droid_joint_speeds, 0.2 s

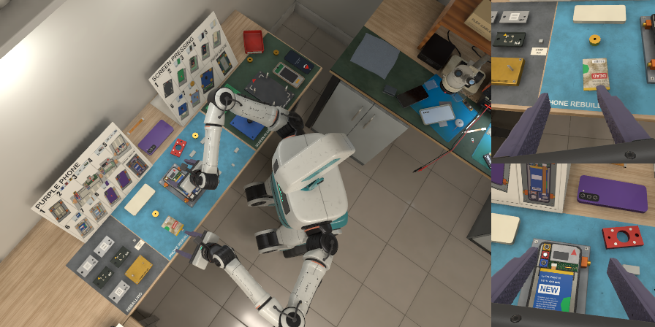R joints 120 21 -116 105 -96 92 127, 515 -183 860, 40 -46 -80, -75 -66 0, 100. L joints 116 49 -109 113 -94 49 32, 544 111 886, 51 -39 -77, -60 -80 0, 67. Torso joints 194. Base. Camera 476 314 2499, -14 -28 -95, -97 22 8

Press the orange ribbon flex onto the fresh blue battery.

[0.23, 0.73, -0.28, 0.40, -0.31, -0.12, -0.32, 0.11, 0.00, 0.00, 0.00, 0.00, 0.00, 0.00, 0.00, 0.48, 0.000, 0.000, 0.000, 0.00]
